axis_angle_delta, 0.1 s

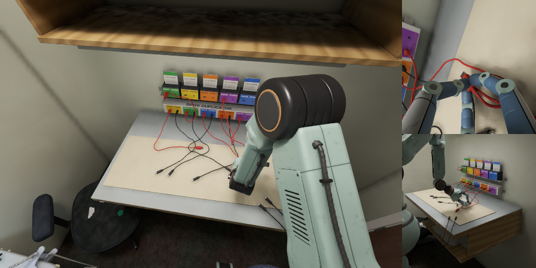R 489 74 863, 75 -17 -64, -62 14 -77, 6, tips 0 -6 143, 12 2 145, -14 4 146. Base. Head 8 50. Camera 46 221 1554, 64 9 -77, 14 -99 0

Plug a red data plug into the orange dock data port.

position: 0.0 0.0 1.8; gripper: 0.4; thumb: 0.0 1.1 -0.6; index: -2.3 -0.9 -1.4; middle: 2.5 -1.0 -1.6
